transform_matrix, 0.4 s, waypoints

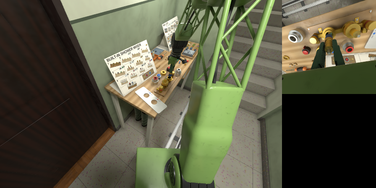R 720 -25 115, 0 0 -100, -84 55 0, 21. Camera 18 197 641, 66 2 -75, 3 -100 0
matrix: -0.546 -0.838 0.003 0.720 -0.838 0.546 -0.001 -0.025 -0.001 -0.003 -1.000 0.115; gripper: 0.021

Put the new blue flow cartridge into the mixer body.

matrix: -0.539 -0.843 -0.001 0.720 -0.843 0.539 -0.002 -0.025 0.002 0.000 -1.000 0.111; gripper: 0.001
